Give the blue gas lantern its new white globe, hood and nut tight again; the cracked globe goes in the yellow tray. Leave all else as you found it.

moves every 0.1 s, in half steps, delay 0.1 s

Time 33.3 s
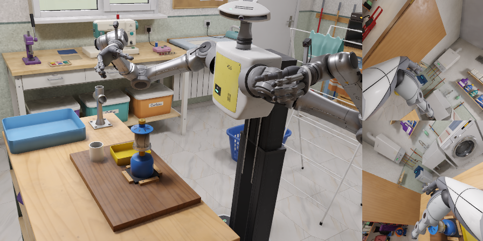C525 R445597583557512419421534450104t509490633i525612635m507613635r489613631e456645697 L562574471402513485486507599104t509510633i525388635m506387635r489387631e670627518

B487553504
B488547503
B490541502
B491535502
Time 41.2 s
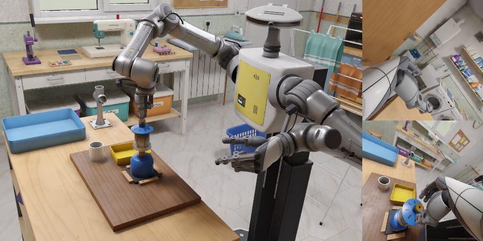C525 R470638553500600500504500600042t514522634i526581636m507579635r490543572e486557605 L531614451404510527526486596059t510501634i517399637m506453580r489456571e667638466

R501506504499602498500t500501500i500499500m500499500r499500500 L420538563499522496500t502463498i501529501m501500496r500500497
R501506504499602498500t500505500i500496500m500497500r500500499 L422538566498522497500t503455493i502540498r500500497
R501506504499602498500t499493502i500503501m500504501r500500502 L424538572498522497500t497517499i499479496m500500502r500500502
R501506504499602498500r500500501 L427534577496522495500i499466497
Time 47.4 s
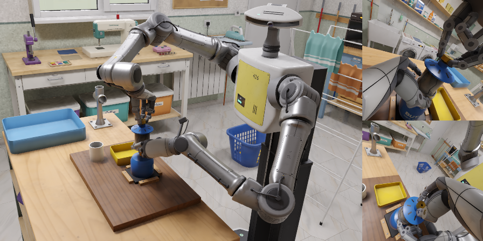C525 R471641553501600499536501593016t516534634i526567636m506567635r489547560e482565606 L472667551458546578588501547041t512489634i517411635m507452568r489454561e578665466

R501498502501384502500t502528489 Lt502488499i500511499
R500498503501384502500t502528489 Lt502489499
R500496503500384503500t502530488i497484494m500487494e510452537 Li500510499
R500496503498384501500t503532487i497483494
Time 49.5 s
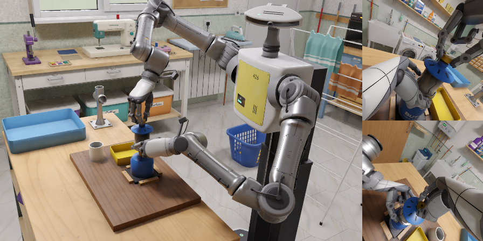C525 R471641553500600501444500417018t516533634i526567636m506567635r489547560e477557654 L472667551458546578588501547043t512489634i517410635m507451567r489453560e578665466

Rt500501500i500501499m500501500 Lt503485499i500514499
R501498502498502501500t500501500i500501500m500502500 Lt503479498i501520498
R501498502500516500500t499496499i500505500m500506500 Lt503476497i501523497
R501498502500538500500t499493499i500507500m500508500r500498505e511474465 Li501522497
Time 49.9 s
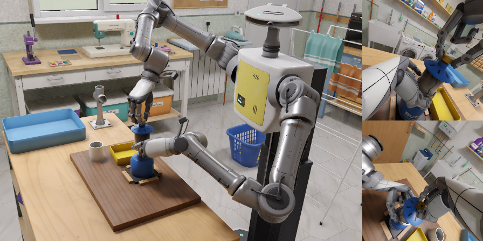C525 R471641553500600501445500417021t515531635i526568635m506568635r489547560e477557655 L472667551458546578588501547043t512489634i517410636m507451567r489453560e578665466

R503500500500566500500m501506500r500497507 Lt503480498i500520498
R503498500500592500500t499497500r500497507 Lt503482498i500517498
R503498500501610502500r500499506e525466388 Lt503484499i500515499
R501498502501616502500t500501500r500500504 Lt503486499i500514499
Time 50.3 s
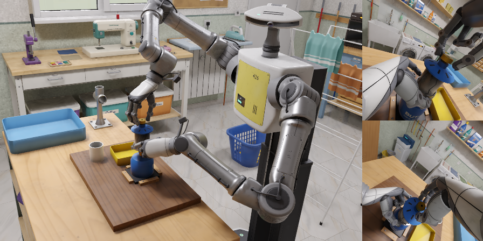C525 R471641553501600500420500440034t514525634i526575635m506575635r489544566e480551644 L472667551458546578588501547042t512489634i517410636m507451567r489453560e578665466

R501498502504618502500t500501500r500500503e527492380 Li500513499
R501500502503618500500
R503500500503618500500 Lt503486499
R502500503503618500500e510532411
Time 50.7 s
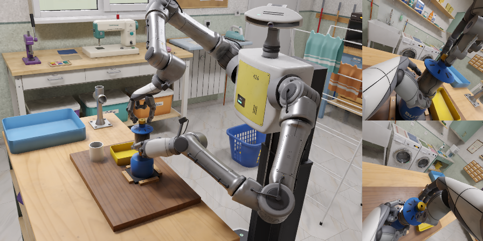C525 R470640553501600499404501528034t514525634i526575635m507576635r489543571e486548622 L472667551458546578588501547042t512489634i517410636m507451567r489453560e578665466

R502500503503618500500
R502500503503616500500
R501502504502616499500
R501500504502616499500
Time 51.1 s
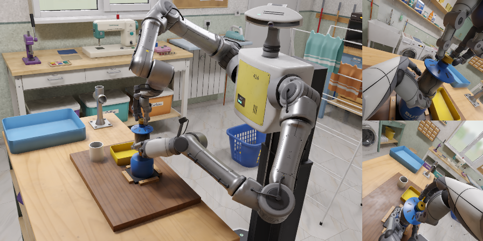C525 R471640553500600500457500590034t514525634i526575635m507576635r489543571e486555607 L472667551458546578588501547042t512489634i517410636m507451567r489453560e578665466

R501500504500618500500e479554488
R501500504499618498500
R501500504499618498500
R501500504499618498500e466536539
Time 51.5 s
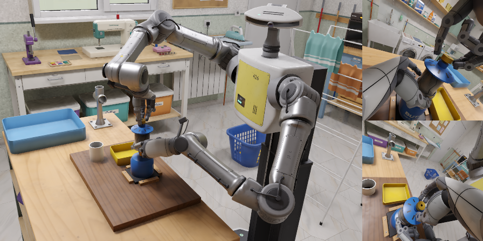C525 R471640553499600500538500592034t514525634i526575635m507576635r489543571e482565606 L472667551458546578588501547042t512489634i517410636m507451567r489453560e578665466

R501500504499616498500
R501500504499616498500
R501500504497618500500e473500589
R501498504496618498500
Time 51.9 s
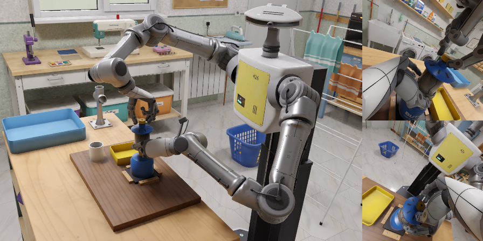C525 R471641553499600501590501544034t514525634i526575635m507576635r489543571e476569617 L472667551458546578588501547042t512489634i517410636m507451567r489453560e578665466

R501496504496618498500 Lt504486499
R501498504496618498500e500468606 Lt504486499
R502498503496606498500 Lt504486499
R502496503496584498500 Lt504486499
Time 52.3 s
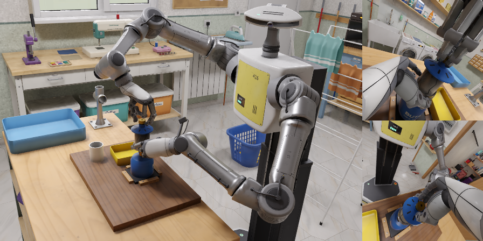C525 R470641553499600501588501453034t514525634i526575635m507576635r489543571e474564638 L472667551458546578588501547042t512489634i517410636m507451567r489453560e578665466

R502496503497554500500 Lt504486499
R500498503497526500500 Lt504487499i499513499
Lt504487499
Lt504487499
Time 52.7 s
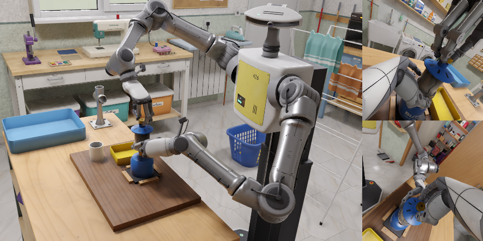C525 R471641553500600501561500421034t514525634i526575635m507576635r489543571e476558647 L472667551458546578588501547042t512489634i517410635m507451567r489453560e578665466

Lt504487499
Rt500503500i500497500m500497500 Lt504488499i500512499
Rt501506500i500493500m500494500 Lt504488499
Rt501509500i500490500m500491500 Lt504488500i500511499
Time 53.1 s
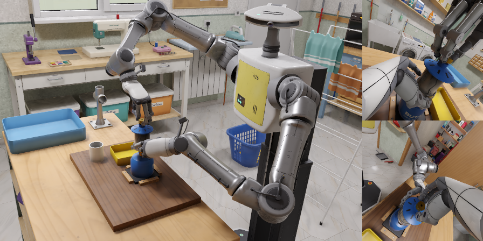C525 R471641553500600500561500420031t515527634i526574635m507574635r489543571e476559648 L472667551458546578588501547043t512489634i517410635m507451567r489453560e578665466

Rt502509500i500495500 Lt504489500
Rt500500501i500495500 Lt504490500i499510500
Rt500501500i499498500m500499500 Lt504489500
Rt500506498i499495499m500497499r500500499 Lt504487500i499511500
Rt501513496i498493498m500495498r500500497 Lt504485499i500514499
R501500502500486500500t501515495i499492497m500494497 Lt504480498i500519498
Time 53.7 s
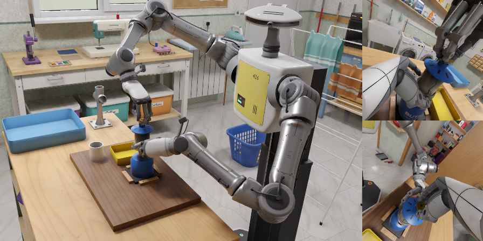C525 R471641553500600500561500420021t515531635i526567636m507568635r489543571e476559648 L472667551458546578588501547043t512489634i516410636m507451567r489453560e578665466

R501498502500464500500t501515495i499491497m499493497r500500497 Lt505477497i501523497
R501498502501436502500t501515496r500500497 Lt505478497i501522497
R503498500501408502500t501515496r500500497 Lt504481498i500519498
R503498500500390500500t501514496m500494498r500501497 Lt504483499i500517499
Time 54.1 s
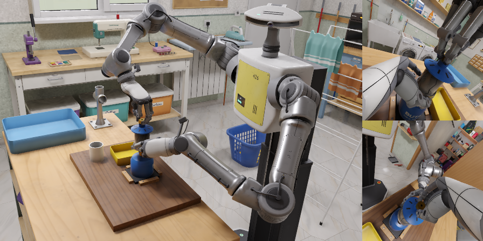C525 R471641553500600500578500437018t516532634i526567636m506567635r489543567e474562643 L472667551458546578588501547042t512488634i517410635m507451567r489453560e578665466

R503498500500384500500t501515496r500501497e501536386 Lt504486499i500514499
R501498502501384502500t501515496r500501497 Lt504487499i500512499
R503498500501382502500t501515496r500501497 Lt504487499
R503498500503382500500t501514496 Lt504487499
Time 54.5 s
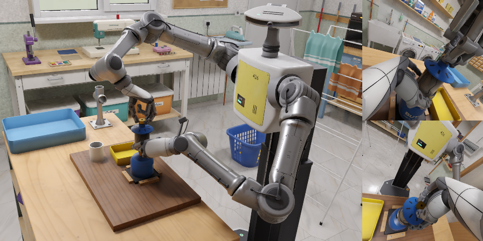C525 R471641553500600498599500513018t516532634i527567636m506567635r489544563e474569624 L472667551458546578588501547042t512489634i517410636m507451567r489453560e578665466

R501498502504382502500t501514496r500501498e536492413 Lt504486499
R501498502502384503500t501514496r500501499 Lt504487499
R501498502502384503500t501514496r500501499 Lt504488499
R501498502501382502500t501514496 Lt504488499i499512499
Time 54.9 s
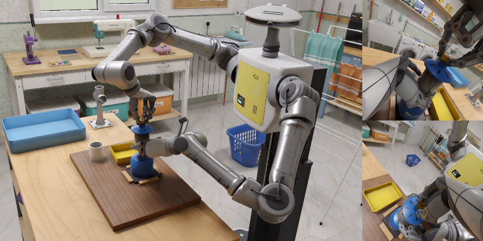C525 R471641553501600499557500582018t516532634i527567636m506566635r489546561e480567608 L472667551458546578588501547042t512489634i517410635m507451567r489453560e578665466

R501498502500382503500t501514496e529454486 Lt504489500
R501498502500382503500t501514496 Lt504489500i499511500
R501498502500382503500t501514496 Lt504490500
R501498502500382503500t501514496 Lt504488499i500511499
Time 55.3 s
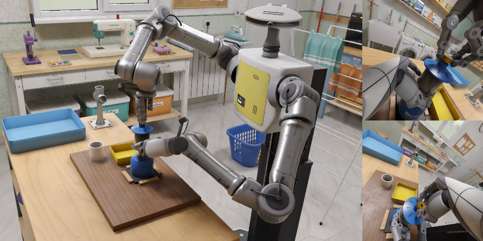C525 R471641553501600500478501597018t516532634i527567636m506566635r489546560e485558606 L472667551458546578588501547042t512489634i516410635m507451567r489453560e578665466

R500498503500384503500t501514496i498491497e503458552 Lt504484499i500516499
R501498502500382500500t501514496 Lt505480498i501520498
R501498502500384500500t501514496 Lt504481498i500519498
R501498502498384501500t500514496e482486594 Lt504483499i500517499
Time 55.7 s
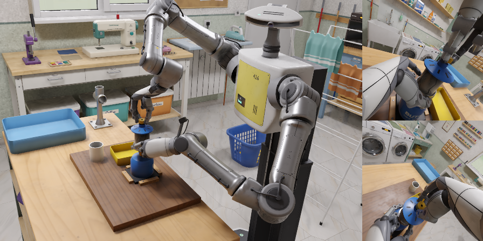C525 R471641553500600501412500548018t516532634i526566635m506566635r489546560e486550616 L472667551458546578588501547042t512488634i516410635m507451567r489453560e578665466

R501498502497384500500t500514496 Lt504485499i500516499
R501498502499384498500t500514496 Lt504487499i500514499
R502498503499384498500t500515496e471530617 Lt504487499
R502498503497396500500t500514496i498492498 Lt504487499
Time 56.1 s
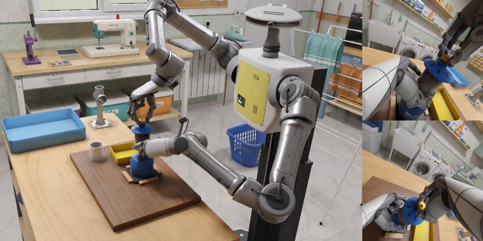C525 R471641553500600501403500477018t516532634i526566635m506567635r489546560e482549637 L472667551458546578588501547042t512488634i516410636m507451567r489453560e578665466

R502498503497418500500t500515496 Lt504487499i500513499
R501498502497448500500t500515496 Lt504487499i500512499
R501498502499478498500t500515496i498491497 Lt504488499i500511499
Rt500515496 Lt504488500
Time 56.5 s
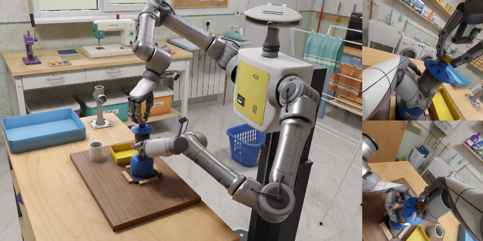C525 R471640553499600501441500419018t516532634i526567636m506566635r489546560e478556653 L472667551458546578588501547043t512489634i517410635m507451567r489453560e578664466

R503498500499500498500t500515496 Lt504489500i499510500
Rt500515496 Lt504490500i499509500
R501498502t500515496 Lt504490500
Rt500515496 Lt504486499i500514499
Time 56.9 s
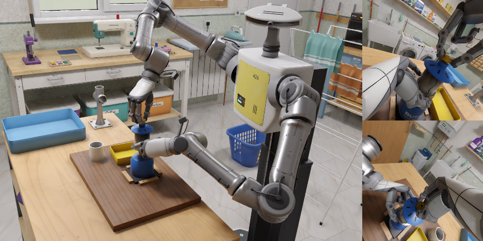C525 R471640553500600500443500418018t515532634i525566636m506566635r489546560e477557655 L472667551458546578588501547043t512489634i516410635m507451567r489453560e578664466

Rt500508498i499496499m500497499 Lt504483499i500516499
R501498502500498500500t500501500i500501500m500501500 Lt504482499i500517499
R501498502500496500500t500499500 Lt504483499i500516499
Ri500501500m500501500 Lt504485499i500515499
R501498502500500500500t500499500m500501500 Lt504485499
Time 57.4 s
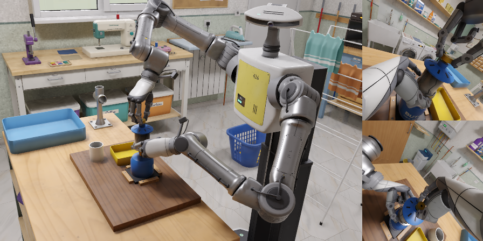C525 R471640553500600500445500417021t515530635i526568636m506567635r489546560e477557655 L472667551458546578588501547042t512488634i516410636m507451567r489453560e578664466

R502500503500504500500i500501500m500501500 Lt504485499
R502500503500516500500t499496500i500505500m500505500r500500501 Lt504485499
R503500500500536500500t499494500i500507500m500507500r500498505 Lt504485499
R503498500500564500500t499496500r500499506e517462438 Lt504484499
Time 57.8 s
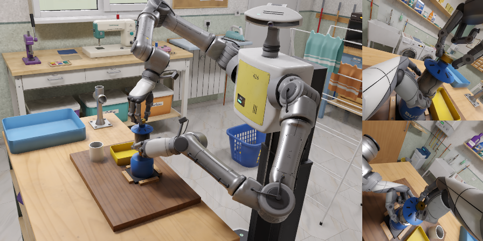C525 R471640553500600500441500419024t515529634i526570636m506569635r489546560e477556654 L472667551458546578588501547042t512489634i516410636m507451567r489453560e578664466

R503498500500592500500t500499500r500499506 Lt504484499
R503498500501610502500r500499506 Lt504485499
R502498499502616503500e527478377 Lt504485499
R500500500504618502500r500499503 Lt504485499
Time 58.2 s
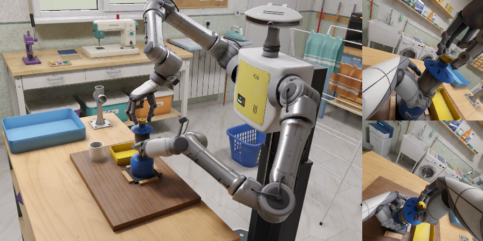C525 R471640553501600499403501476034t514525635i526575636m506575635r489544569e481549639 L472667551458546578588501547042t512488634i516410636m507451567r489453560e578664466

R501500502503618500500 Lt504484499
R502500503503618500500r500500501e518520398 Lt504485499
R501500504503618500500 Lt504485499
R501500502503616500500 Lt504485499
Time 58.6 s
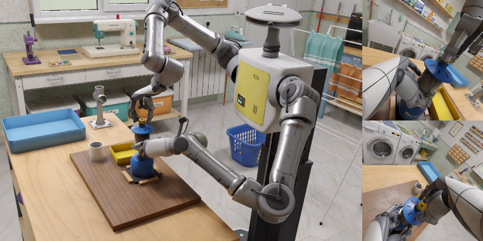C525 R471640553501600499418501557034t514525635i526575636m506575635r489544571e486549617 L472667551458546578588501547042t512489634i516410636m507451567r489453560e578665466

R501500502503616500500
R502500503502616499500
R501500504500618500500e484554475
R501502504500618500500 Lt504486499i500514499
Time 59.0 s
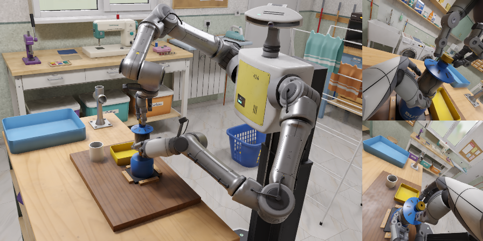C525 R471640553500600500487500599034t514525635i526575636m506575635r489544571e485558606 L472667551458546578588501547042t512489634i516410636m507451567r489453560e578665466

R501502504499616498500 Lt504486499
R501502504499616498500 Lt504485499
R499500506499618498500e468534541
R501500504499618498500
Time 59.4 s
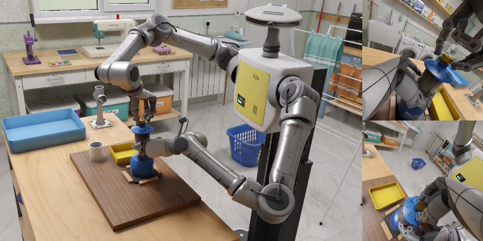C525 R471641553499600500565500576034t514525635i526575636m506575635r489544571e480568608 L472667551458546578588501547042t512489634i516410636m507451567r489453560e578665466

R501498504499616498500 Lt504485499i500515499
R501498504496616498500e473500589
R500500503496618498500
R501498504496618498500 Lt504485499
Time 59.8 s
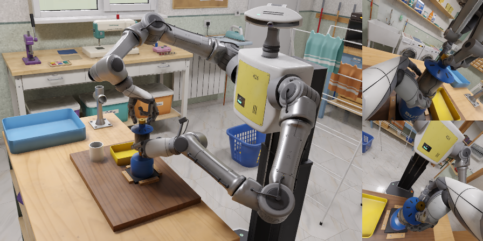C525 R471641553499600501600501503034t514525635i526575636m506575635r489544571e475569622 L472667551458546578588501547042t512489634i516410636m507451567r489453560e578665466

R501498504497618500500e499472604 Lt504486499i500514499
R501496504497606500500 Lt504485499i500515499
R502496503496582498500 Lt504486499i500514499
R501498502494554499500 Lt504485499
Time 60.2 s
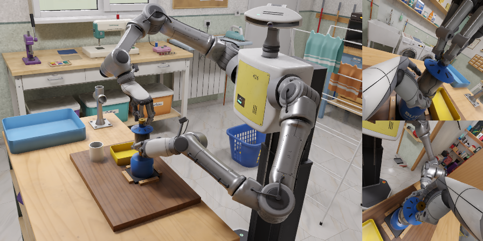C525 R471641553500600502573501432034t514525635i526575636m506575635r489544571e474562642 L472667551458546578588501547042t512488634i516410636m507451567r489453560e578665466

R500498500496526501500
hold
hold
hold
hold
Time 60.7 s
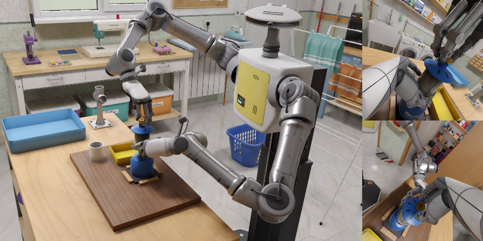C525 R471640553500600500561500420034t514525635i526575636m506575635r489544571e476560648 L472667551458546578588501547042t512489634i516410636m507451567r489453560e578665466

Rt501503500i500497500m500498500
Rt501507500i500493500m500495500
Rt502510500m500492500
Rt501505500i500493500m500495500
Rt500500499i500494500m500495500
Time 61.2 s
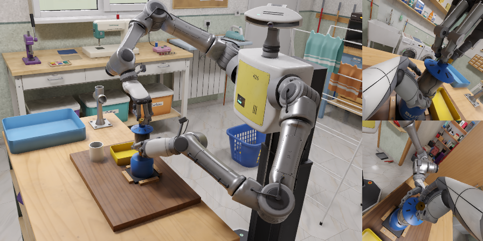C525 R471641553500600500561500421026t515530635i526571636m506572635r489544571e476560648 L472667551458546578588501547042t512489634i516410636m507451567r489453560e578665466

Rt500503499i500498499m501500500
Rt501509498i499497498m500498499r500500499
Rt502514497i499496498m500496498r500500497
R502500503500496500500t501509498i499497499m500498499
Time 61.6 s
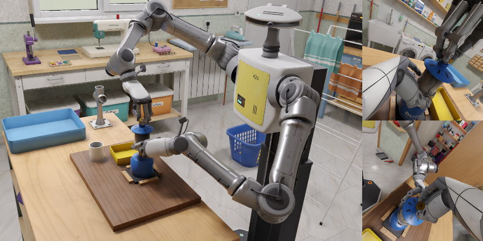C525 R471641553500600500561500421020t515531634i526567635m507567635r489544571e476560648 L472667551458546578588501547042t512489634i516410636m507451567r489453560e578665466

R501498502500478500500t501510498i499496499m500498499r500500497
R501498502500452500500t501511498i499495499m500497499r500500497
R503500500500420500500t501512497i499494498m500496498r500500497e487532431
R503500500502396499500t501513496i499493498m500495498r500500497
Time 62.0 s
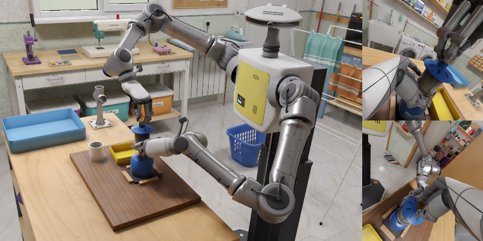C525 R471640553500600499573500432019t516533635i525568636m507567635r489544567e474562645 L472667551458546578588501547042t512489634i516410636m507451567r489453560e578665466

R502500499503384500500t501514496i499492498m500494498r500501497 Lt504485499
R503500500501384502500t501515496r500501497 Lt504486499
R503498500501384502500t501514496r500501497 Lt504486499
R504498502503382500500t501514496e526512395 Lt504486499
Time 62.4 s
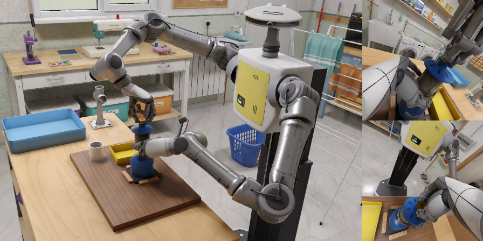C525 R470641553500600499600500502018t516533634i526568636m507567635r489545563e474569626 L472667551458546578588501547042t512489634i517410636m507451567r489453560e578665466

R503500500503382500500t501514496r500501498 Lt504486499
R503498500502382503500t501515496 Lt504486499i500513499
R502498503502382503500t501514496r500502499 Lt504486499
R502498503502382503500t501514496e534464458 Lt504486499
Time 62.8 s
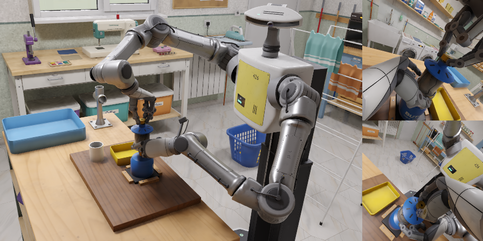C525 R471641553501600499565501576018t516533634i526568636m507567635r489546561e479569610 L472667551458546578588501547042t512489634i517410636m507451567r489453560e578665466

R501498502501382502500t501514496 Lt504486499
R501498502501382502500t501514496i499492497 Lt504487499
R500498503501382502500t500514496e521452512 Lt504486499
R500498503500382503500t500514496 Lt504487499
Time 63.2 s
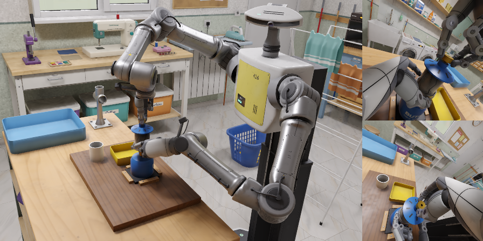C525 R471641553501600500487501599018t516533634i526568636m507567635r489547560e484560606 L472667551458546578588501547042t512488634i517410636m507451567r489453560e578665466

R500498503500382503500t500514496 Lt504487499
R500498503498384501500t500514496 Lt504487500
R500498503500384500500t500514496e493470572 Lt504487500
R501498502500384500500t500514496 Lt504488500
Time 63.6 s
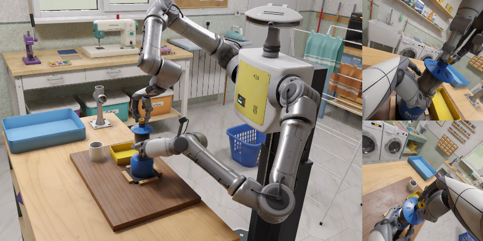C525 R471641553501600500417500556018t516533634i526567635m507567635r489547560e486551615 L472667551458546578588501547042t512488634i517409635m507451567r489453560e578665466

R501498502498384501500t500514496 Lt504486499i500515499
R501498502497386500500t500514496m500494497 Lt504480498i501521498
R501498502497386500500t500514496e473524616 Lt504478497i501522497
R501498502497388500500t500514495
